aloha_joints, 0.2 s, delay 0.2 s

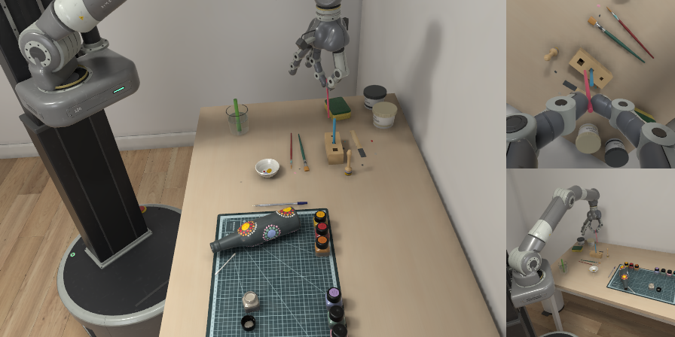R joints -35 52 17 58 -39 85 -147, 579 486 273, 0 0 -100, -99 14 0, 1, tips 0 -14 176, 30 106 170, 0 10 178, -30 106 171. Torso joints 794. Camera 1246 -362 893, -59 49 -65, 70 71 -9
[-0.606, 0.913, 0.298, 1.006, -0.674, 1.490, -2.569, 0.00, 0.000, -0.014, 0.176, 0.030, 0.106, 0.170, 0.000, 0.010, 0.178, -0.030, 0.106, 0.171, 0.794]

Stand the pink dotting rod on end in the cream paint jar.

[-0.452, 0.818, 0.277, 1.173, -0.603, 1.406, -2.470, 0.00, 0.000, -0.011, 0.175, 0.030, 0.105, 0.171, 0.000, 0.002, 0.176, -0.030, 0.105, 0.171, 0.794]
